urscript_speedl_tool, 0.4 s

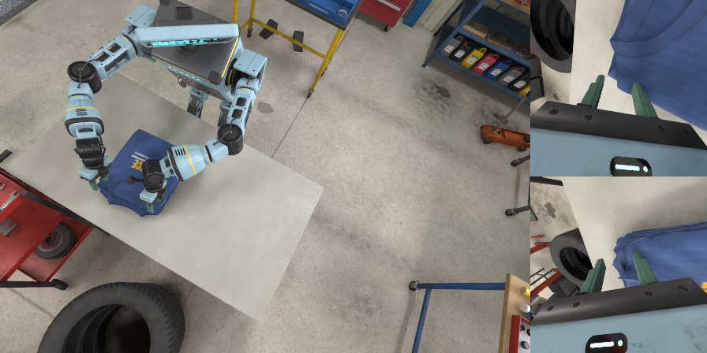R -523 1121 394, -13 94 -30, 36 33 87, 48. L -293 1118 311, -13 94 -32, 34 34 88, 48. Base. Camera 2043, 14 91 38, 99 -15 0

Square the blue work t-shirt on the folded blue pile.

speedl(in_tool([-0.001, -0.034, 0.010, 0.25, -0.01, 0.01]), a=5) # right
rq_move(143) # right
speedl(in_tool([0.000, -0.033, 0.008, 0.24, 0.00, 0.00]), a=5) # left
rq_move(144) # left
set_base([0.000, 0.000, 0.000])
